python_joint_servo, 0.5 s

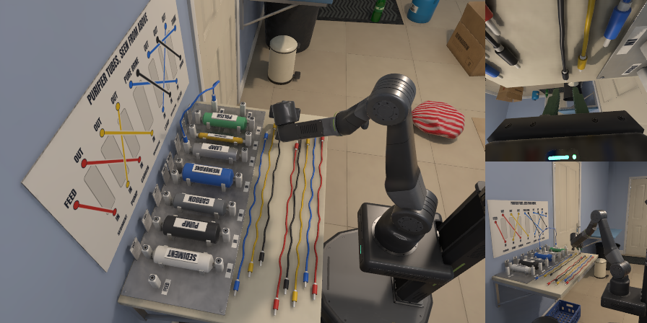R joints 20 35 92 -58 52 -72, 516 -363 54, -1 -71 -71, 100 -1 0, 25. Torso joints 325. Base. Camera 512 620 999, 11 -60 -79, -99 -17 0
arm.servo_j([0.351, 0.616, 1.599, -1.007, 0.909, -1.265])
arm.gripper.move(0.025)
torso.move(0.325)
base.move(0.000, 0.000, 0.000)

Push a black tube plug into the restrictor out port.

arm.servo_j([0.355, 0.667, 1.626, -1.056, 0.878, -1.174])
